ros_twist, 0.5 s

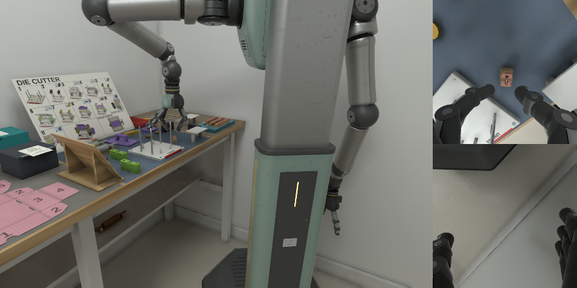R 150 -333 434, 1 -5 -100, 99 11 0, 126, tips 0 -75 145, 23 74 147, 0 74 147, -23 74 147. L 247 379 884, 0 1 -100, 5 -100 -1, 24, tips 0 22 145, 23 -102 129, 0 -20 147, -23 -100 131. Base. Camera -861 334 1207, 93 -12 -34, -12 -99 2

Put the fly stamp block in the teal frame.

right_twist: {linear: {x: 0.000, y: 0.000, z: 0.000}, angular: {x: 0.00, y: 0.00, z: 0.00}}
right_gripper: {position: 0.126}
right_thumb: {thumb_x: 0.000, thumb_y: 0.000, thumb_z: 0.000}
right_index: {index_x: 0.000, index_y: 0.000, index_z: 0.000}
right_middle: {middle_x: 0.000, middle_y: 0.000, middle_z: 0.000}
right_ring: {ring_x: 0.000, ring_y: 0.000, ring_z: 0.000}
left_twist: {linear: {x: -0.002, y: 0.001, z: -0.021}, angular: {x: 0.00, y: -0.01, z: -0.03}}
left_gripper: {position: 0.024}
left_thumb: {thumb_x: 0.000, thumb_y: 0.000, thumb_z: 0.000}
left_index: {index_x: 0.000, index_y: 0.000, index_z: 0.000}
left_middle: {middle_x: 0.000, middle_y: 0.000, middle_z: 0.000}
left_ring: {ring_x: 0.000, ring_y: 0.000, ring_z: 0.000}
cmd_vel: {linear: {x: 0.000, y: 0.000}, angular: {z: 0.000}}
